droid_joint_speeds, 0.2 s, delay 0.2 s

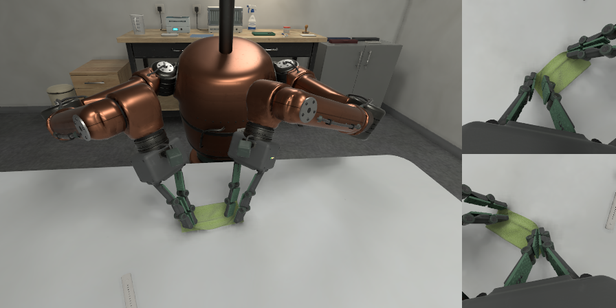R joints 88 59 -42 87 -94 87 -8, 746 -132 776, 23 30 -92, 79 -61 0, 2. L joints 97 42 -48 86 -104 88 16, 730 -22 775, 29 -28 -92, -70 -71 -1, 17. Torso joints 101. Camera 1139 -77 1201, -84 9 -54, 9 100 1

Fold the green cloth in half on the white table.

[0.00, 0.00, 0.00, 0.00, 0.00, 0.00, 0.00, 0.86, 0.00, 0.00, 0.00, 0.00, 0.00, 0.00, 0.00, 0.80, 0.000]
